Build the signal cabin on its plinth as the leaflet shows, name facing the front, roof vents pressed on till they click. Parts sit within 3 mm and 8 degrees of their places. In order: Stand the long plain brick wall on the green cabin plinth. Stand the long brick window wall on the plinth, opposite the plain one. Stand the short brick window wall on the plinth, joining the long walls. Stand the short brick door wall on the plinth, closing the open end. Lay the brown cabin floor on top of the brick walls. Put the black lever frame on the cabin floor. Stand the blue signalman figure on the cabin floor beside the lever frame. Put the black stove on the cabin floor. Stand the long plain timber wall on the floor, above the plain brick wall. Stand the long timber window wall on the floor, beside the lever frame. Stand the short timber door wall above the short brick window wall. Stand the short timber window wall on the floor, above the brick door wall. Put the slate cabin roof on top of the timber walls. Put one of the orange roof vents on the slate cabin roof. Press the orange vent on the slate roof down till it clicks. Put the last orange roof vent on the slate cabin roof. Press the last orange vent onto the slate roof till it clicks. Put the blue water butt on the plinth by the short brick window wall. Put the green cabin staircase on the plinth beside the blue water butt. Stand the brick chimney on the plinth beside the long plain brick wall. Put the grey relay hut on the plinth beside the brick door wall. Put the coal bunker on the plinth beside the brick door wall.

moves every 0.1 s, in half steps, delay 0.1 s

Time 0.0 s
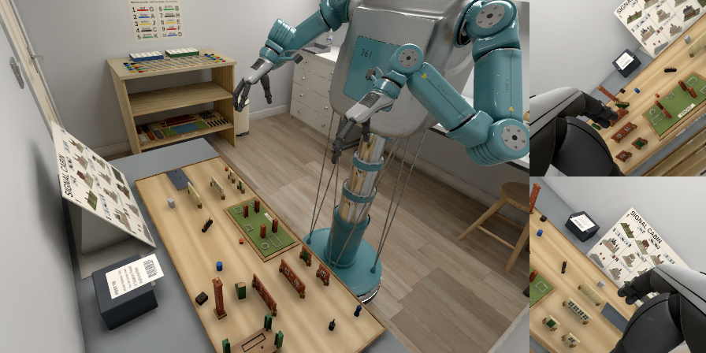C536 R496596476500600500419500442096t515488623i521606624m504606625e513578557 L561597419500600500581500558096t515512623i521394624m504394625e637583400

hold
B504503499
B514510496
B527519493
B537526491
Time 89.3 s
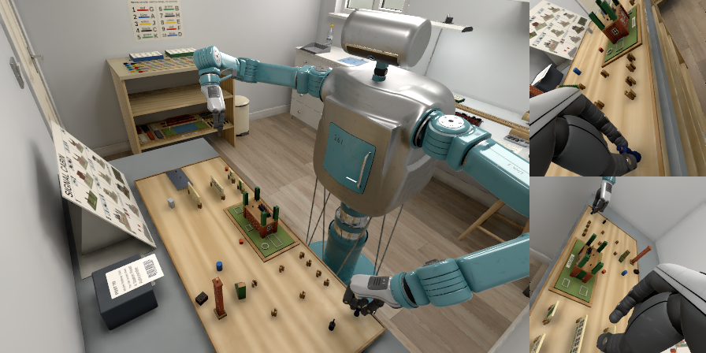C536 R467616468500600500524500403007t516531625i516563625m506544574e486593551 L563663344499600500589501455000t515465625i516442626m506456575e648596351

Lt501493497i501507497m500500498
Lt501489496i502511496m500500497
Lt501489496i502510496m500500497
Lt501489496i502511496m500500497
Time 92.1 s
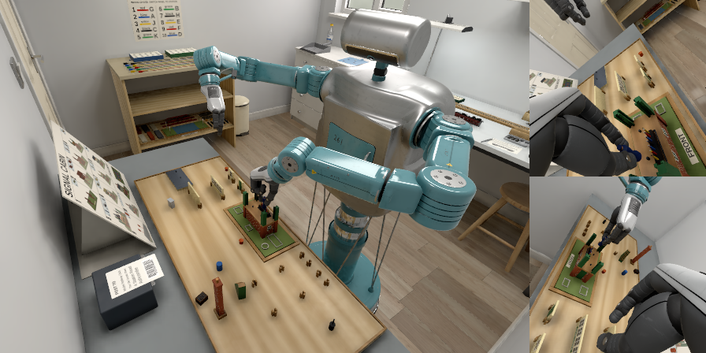C536 R467616468500600500524500403007t516531625i516563625m506544574e486592552 L505641409501600500575499434000t516464625i516443626m506456566e583591356

L500524500t501492497i501509497m500499497
Lt501495499i501505499m500500499
Lm500501501
hold
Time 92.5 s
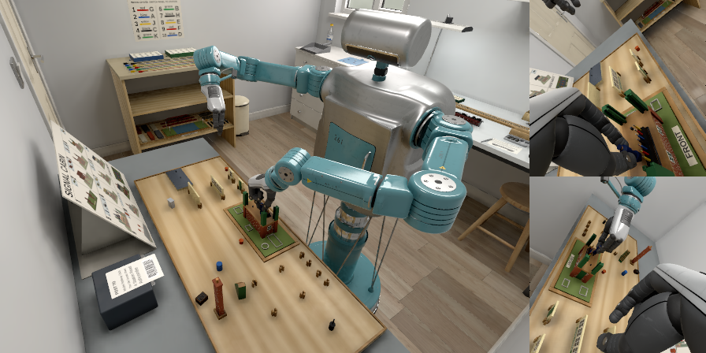C536 R467616468500600500524500403007t516531625i516563625m506544574e486591552 L504646409500600500575500434000t516464625i516443626m506455564e583591356

Li501506498m500501502
L498502498502500502500
L496506496504500504500
L498512496504500504500
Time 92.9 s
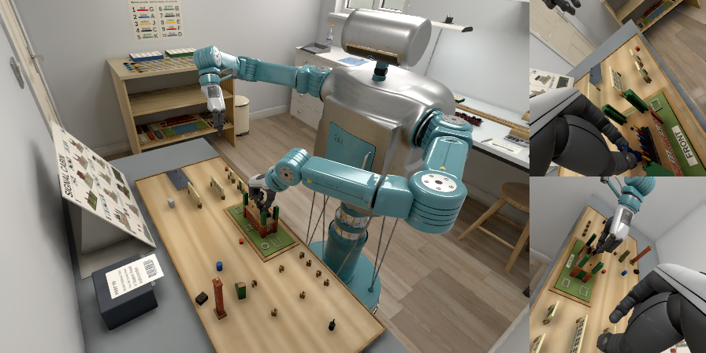C536 R467616468500600500524500403007t516531625i516563625m506544574e486591552 L504646409499600501575501434000t516464625i516443626m506456566e584592356

L500514498
L500510500
hold
hold
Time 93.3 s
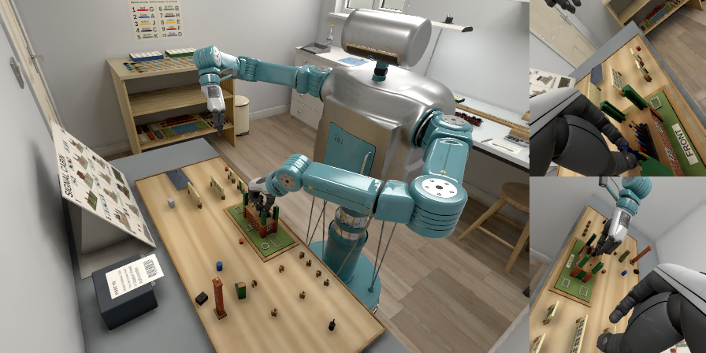C536 R467616468500600500524500403007t516531625i516563625m506544574e486591552 L504648409498600502575503434000t516464625i516443626m506456566e584594356

Lt500495498i500505498m500500501
Lt500498499i500502499
Lt500501500i500499500m500500499
Lt500501500i500499500m500500499
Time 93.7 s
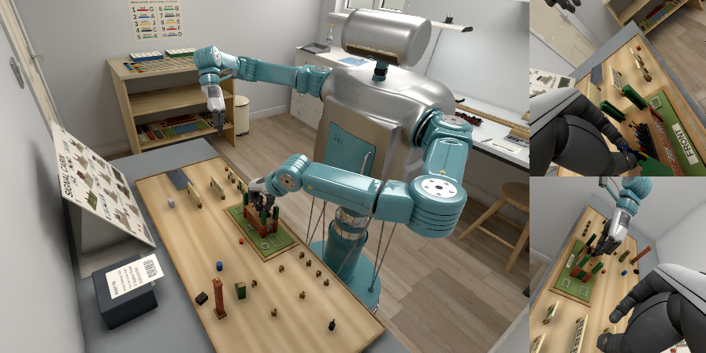C536 R467616468500600500524500403007t516531625i516563625m506544574e486591552 L504648409498600502575503434000t516464625i516442626m507456567e584594356

Lt500502500i500498500
Lt500502500i500498500
Lt500504500i499496500m500500501
Lt500504500i500496500m500500502
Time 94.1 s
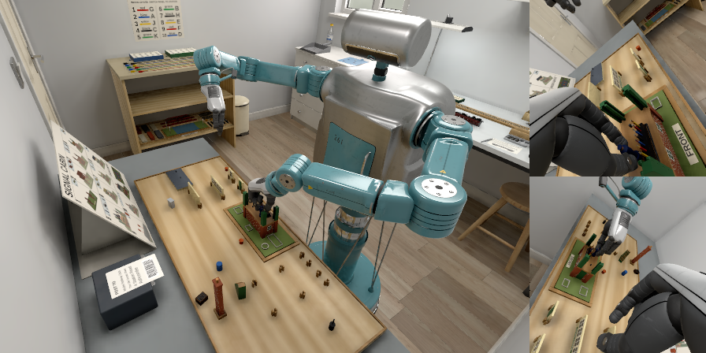C536 R467616468500600500524500403007t516531625i516563625m506544574e486591552 L504648409498600502575503434003t516467625i516440626m507456566e584594356

hold
Li500498500m500500502
Lm500500502
L500484500i499500500m500500502
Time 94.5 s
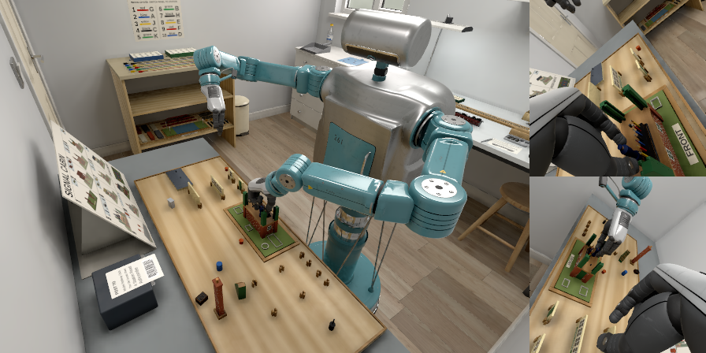C536 R467616468500600500524500403007t516531625i516563625m506544574e486591552 L504648409498600502575503434008t516470625i516436626m507456569e584594356

L500464500m500500502
L500452500m500500502
L502456500m500500502
L500470500m500500502
